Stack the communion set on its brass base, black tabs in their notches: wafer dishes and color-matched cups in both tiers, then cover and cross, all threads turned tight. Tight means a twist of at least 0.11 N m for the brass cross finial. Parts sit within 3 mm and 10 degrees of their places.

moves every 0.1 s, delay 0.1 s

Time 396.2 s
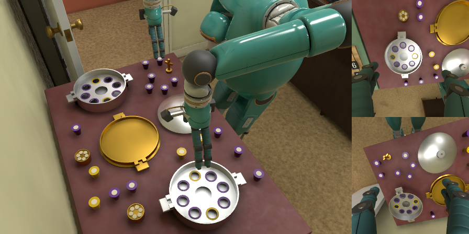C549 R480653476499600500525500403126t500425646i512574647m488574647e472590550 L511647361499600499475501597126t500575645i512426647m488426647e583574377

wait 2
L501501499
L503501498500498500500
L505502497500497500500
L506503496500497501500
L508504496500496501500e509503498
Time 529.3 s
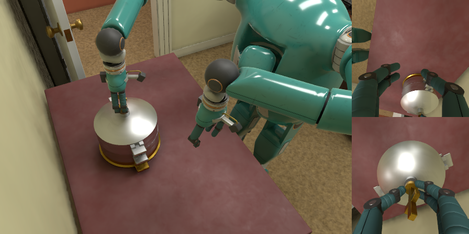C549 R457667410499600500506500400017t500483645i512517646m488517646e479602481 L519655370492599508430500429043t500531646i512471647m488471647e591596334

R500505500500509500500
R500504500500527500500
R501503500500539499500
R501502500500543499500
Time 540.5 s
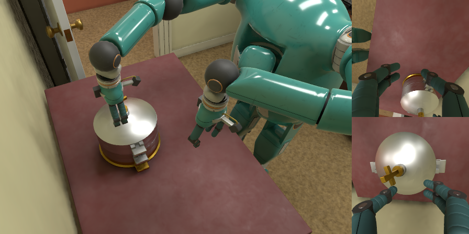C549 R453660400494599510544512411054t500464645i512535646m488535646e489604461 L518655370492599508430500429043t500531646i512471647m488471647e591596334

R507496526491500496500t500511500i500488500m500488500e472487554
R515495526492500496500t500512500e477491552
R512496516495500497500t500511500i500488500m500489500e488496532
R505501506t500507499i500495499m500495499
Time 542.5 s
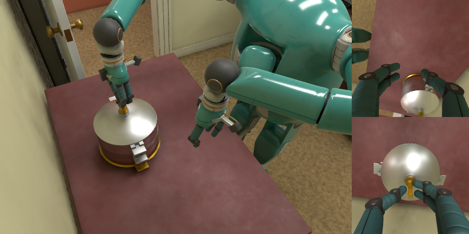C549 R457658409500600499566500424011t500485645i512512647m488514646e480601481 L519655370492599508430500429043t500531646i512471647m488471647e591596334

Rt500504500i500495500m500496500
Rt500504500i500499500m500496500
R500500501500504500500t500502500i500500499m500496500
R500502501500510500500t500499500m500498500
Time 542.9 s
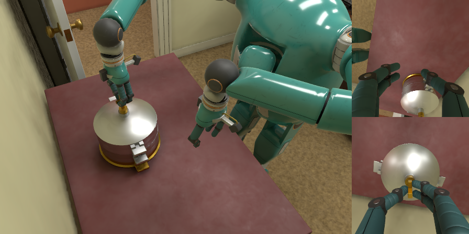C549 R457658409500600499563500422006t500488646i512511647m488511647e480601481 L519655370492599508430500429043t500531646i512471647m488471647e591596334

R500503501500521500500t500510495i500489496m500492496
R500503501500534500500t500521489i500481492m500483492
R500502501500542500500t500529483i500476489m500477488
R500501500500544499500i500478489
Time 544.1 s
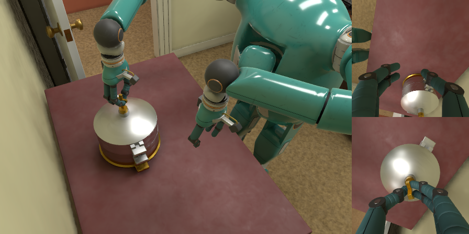C549 R457659409500600499446499416002t500490645i512506646m488511646e480601481 L519655370492599508430500429043t500531646i512471647m488471647e591596334

hold
hold
R500500500t500518491i500487494m500483493
R500499501500499500500t500504498i500497499m500496499
Rt500499500i500501500m500501500
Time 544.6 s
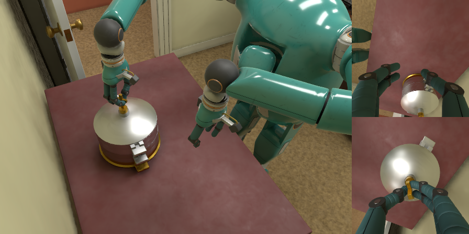C549 R457659409499600499446499416003t500489645i512507646m488511647e479601481 L519656369492599508430500429043t500531646i512471647m488471647e591596334

R500499501t500498500i500502500m500502500
R500494500t500497500i500503500m500503500
R500487500t500495500i500506500m500505500
R500475500t500486500i500516500m500513499
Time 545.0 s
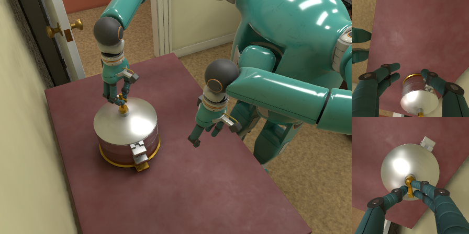C549 R457655410499600499446499416013t500484645i512512646m488516647e480600481 L519655370491599508430500429043t500531646i512471647m488471647e591596334

R499467502t500483500i500520500m500516499
R496468511m500513500e502482508
R492475521t500492500e498484518
R487486535i500504500e494491531
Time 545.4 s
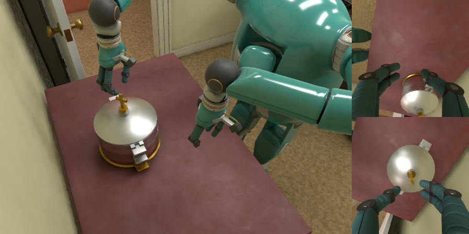C549 R455643414499600499446499416043t500469645i512529646m488530646e480593485 L519655369491599508430500429043t500531646i512471647m488471647e591596334

R483495545
R482498550
R482501551
R483500546
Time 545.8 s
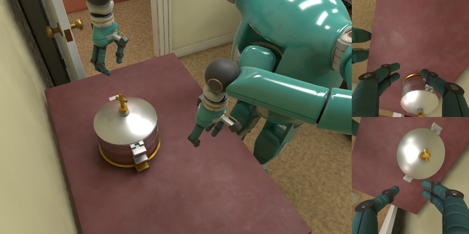C549 R448641435499600499446499416046t500468645i512530646m488531647e477593504 L519655370492599508430500429043t500531646i512471647m488471647e591596334

R486500538
R490500527e502497521
R494500516
R497499507
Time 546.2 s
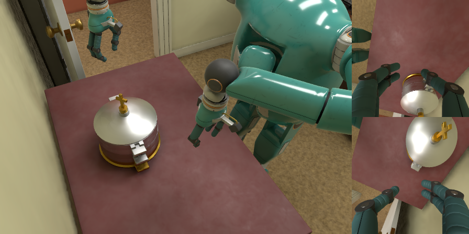C549 R443641448499600499446499416046t500468645i512531646m488531647e478592514 L519655370491599508430500429043t500531646i512471647m488471647e591596334

hold
hold
hold
hold
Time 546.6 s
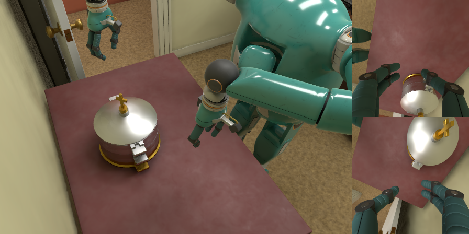C549 R443641448499600499446499416046t500468645i512531646m488531647e478592514 L519655370492599508430500429043t500531646i512471647m488471647e591596334

hold
hold
hold
hold
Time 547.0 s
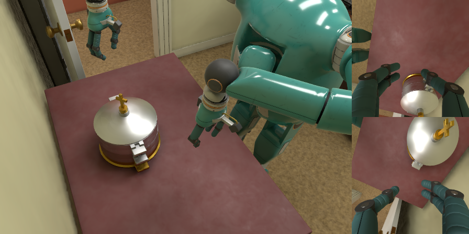C549 R443641448499600499446499416046t500468645i512531646m488531647e478592514 L519655370492599508430500429043t500531646i512471647m488471647e591596334

hold
hold
hold
hold
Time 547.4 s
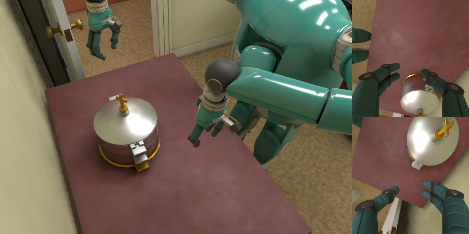C549 R443641448499600499446499416046t500468645i512531646m488531647e478592514 L519655370492599508430500429043t500531646i512471647m488471647e591596334

done
